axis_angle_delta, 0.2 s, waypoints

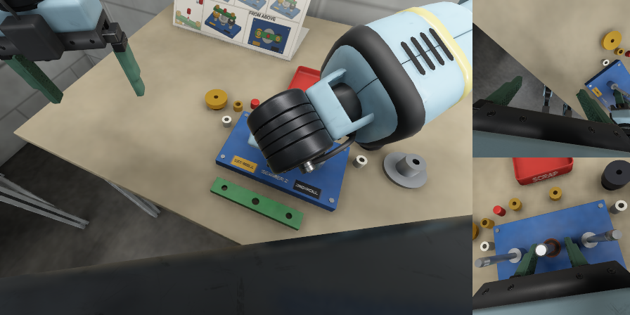R 421 -138 40, 43 -27 -86, -53 -85 0, 51. L 469 165 185, 0 0 -100, 0 -100 0, 110. Camera 202 -8 405, 50 -6 -86, -13 -99 0

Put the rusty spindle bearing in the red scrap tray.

right position: 0.0 0.0 0.1; rotation: 0.28 0.33 0.90 0.5; gripper: 2.4
left position: 0.0 0.0 0.0; rotation: 0.00 0.02 -1.00 0.2
